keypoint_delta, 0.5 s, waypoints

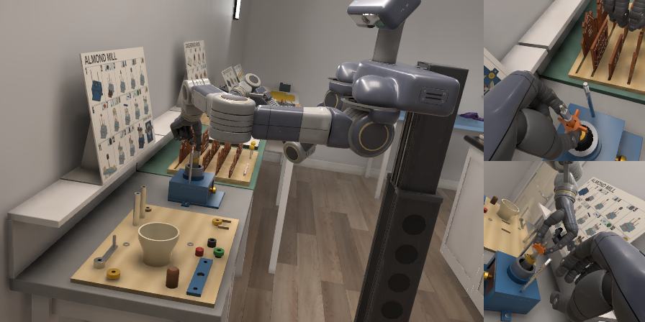R -31 333 1506, -27 85 -45, -39 -53 -75, 20, tips 15 30 124, 21 64 125, 4 64 125, -12 65 122, -28 67 109. L -99 377 1346, 27 94 21, 61 0 -79, 8, tips 16 -29 125, 16 -60 126, 7 -44 67, -10 -42 60, -22 -40 54. Base. Camera 549, 4 29 96, 99 -13 0

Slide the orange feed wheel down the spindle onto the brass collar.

R500500499502502505498498498t500500500i500500499m500501499r500500500l500501500 L500514500495500506505500494t501494499i501507498m499500500r500500499l500500500 B500500500
